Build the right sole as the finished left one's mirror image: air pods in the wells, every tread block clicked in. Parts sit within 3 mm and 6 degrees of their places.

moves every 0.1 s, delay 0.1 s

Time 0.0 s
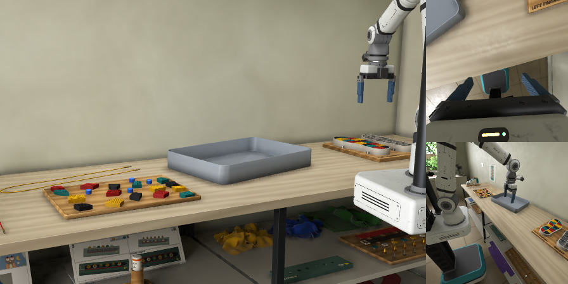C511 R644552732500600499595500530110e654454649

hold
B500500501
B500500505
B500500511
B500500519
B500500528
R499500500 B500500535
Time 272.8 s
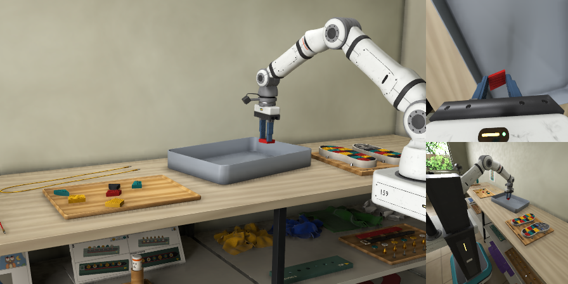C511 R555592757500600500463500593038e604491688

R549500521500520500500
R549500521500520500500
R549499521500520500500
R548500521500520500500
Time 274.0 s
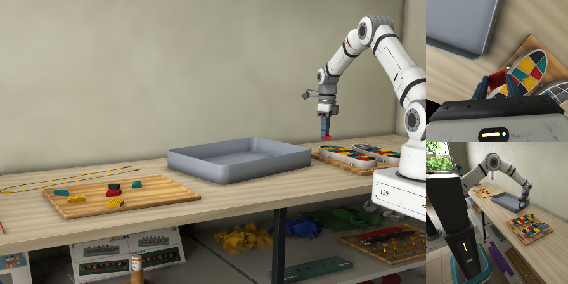C511 R613592781500600500544500590038e631491700

R549500521500520500500
R549499521500520500500
R549500521500520499500
R548500521500520499500
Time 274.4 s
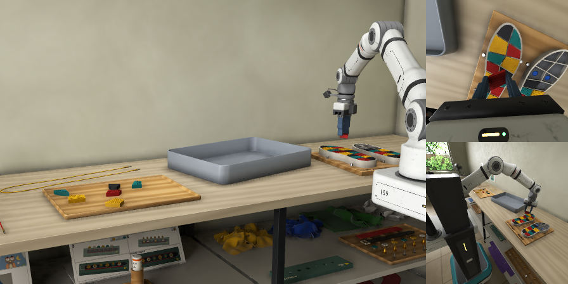C511 R634592789500600499568501574038e641495705

R548501521500520500500
R549502521501520500500
R548507521501520500500
R545512520500520500500
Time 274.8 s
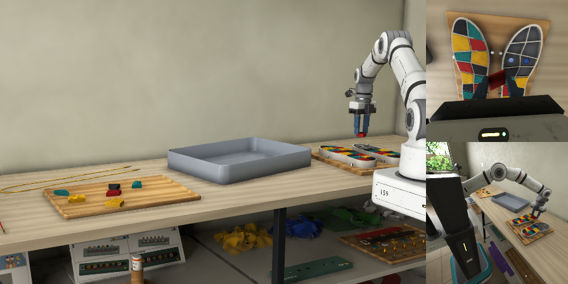C511 R656593799500600500588500548038e654506711

R537517516500519500500
R528520512500518500500
R516519507501515499500
R508517504500512499500
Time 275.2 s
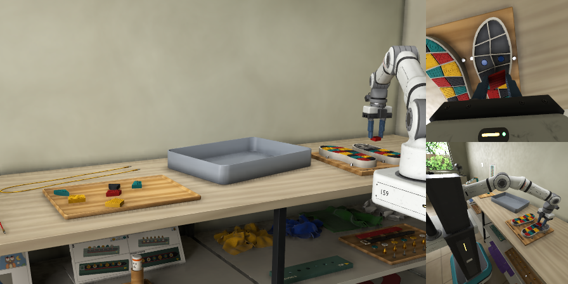C511 R670599804500600499597501526038e659516715

R503511502500507500500
R501507500500504500500
R500502500
hold
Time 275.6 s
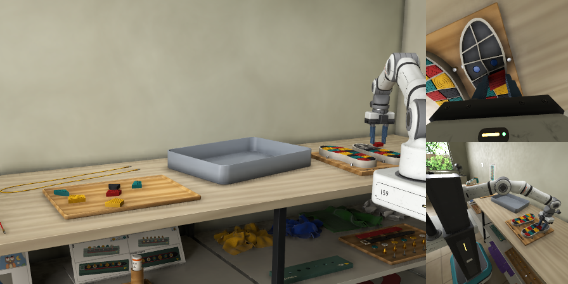C511 R672604805500600500599500514038e660520717

R500500500
R500500500
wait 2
R500502500
R500505501
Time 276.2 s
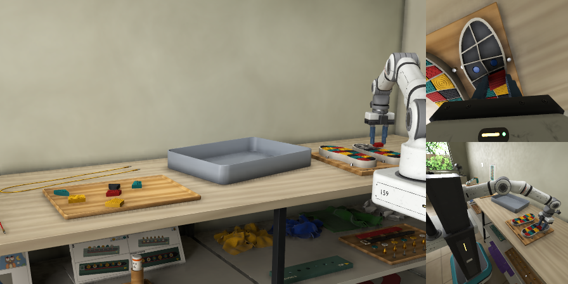C511 R672604805500600500599500514039e660520717

R500507501
R500507500
R500506500
R500506500
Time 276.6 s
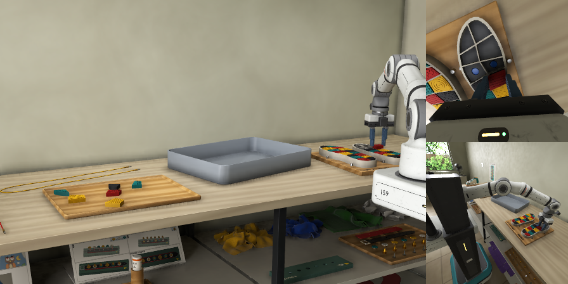C511 R672607806500600500599500514039e660521717

hold
hold
hold
hold
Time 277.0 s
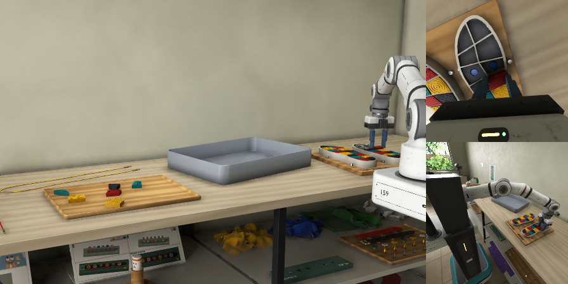C511 R672608806500600500599500514039e660522717

R500500500501500500510
R500500500501500501507
hold
R500500499499500500500
hold
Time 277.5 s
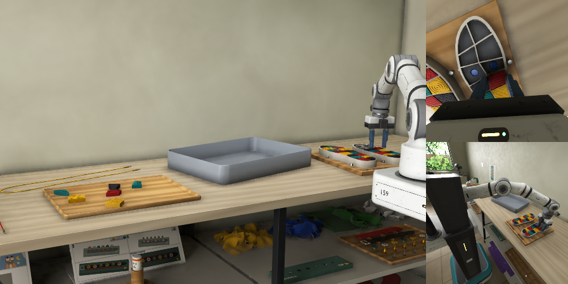C511 R672608806499600501599500514046e661522717

R500498498
R500497496
R500497497
hold
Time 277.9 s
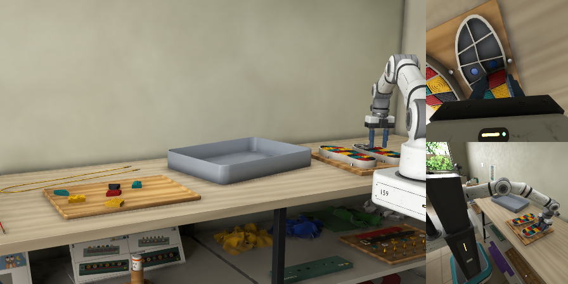C511 R672608805500600500599500514046e661521717

R500499500
hold
R500499500500500500467
R500500500
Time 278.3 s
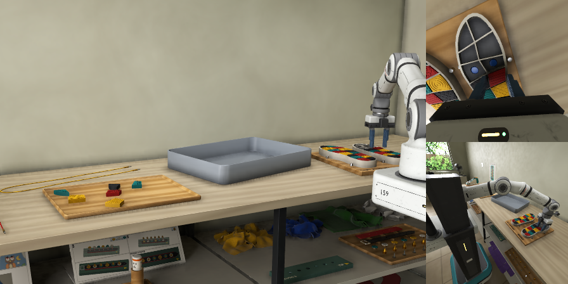C511 R672608805500600500599500514046e661520717

hold
hold
hold
hold
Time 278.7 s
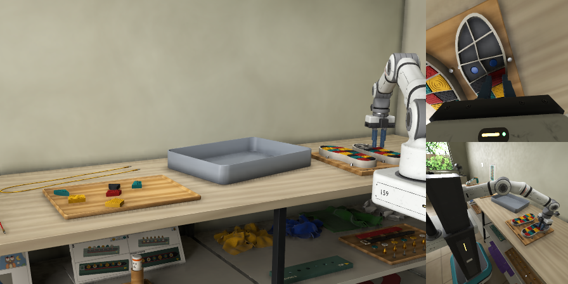C511 R672608805500600500599500514018e661520717

hold
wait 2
R500503500
R500506500
R500510500
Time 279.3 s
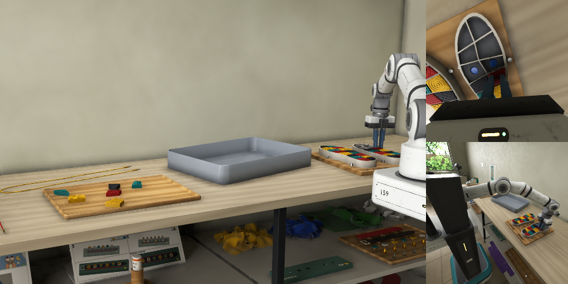C511 R672608805500600500599500514013e661521717

R500514500
R500515500
hold
hold
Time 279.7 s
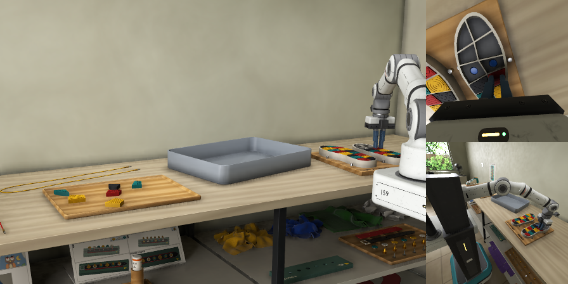C511 R672609805500600500599500514013e661521717

R499504499500500500540
R497493498500500500540
R491477495500500500540
R485462490501499500540
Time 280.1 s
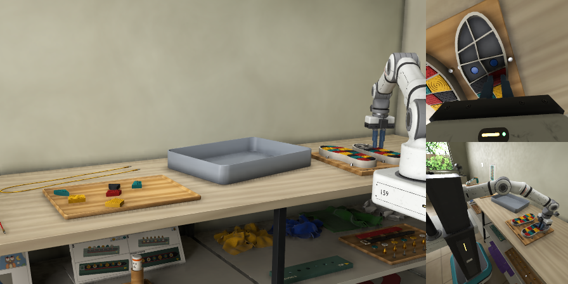C511 R671607804500600500599500514021e660520717

R476463485500499500536
R469472480
R463483477500499500500
R464490477
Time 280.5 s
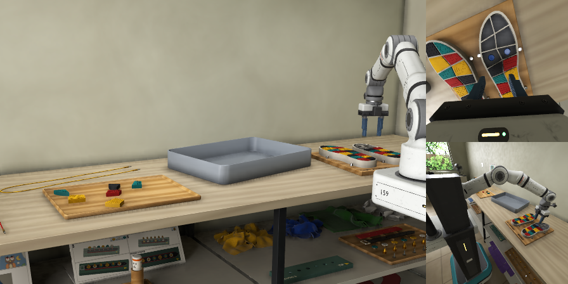C511 R661594798500600500599500515057e656505711

R477496485
R491499494
hold
R500499500
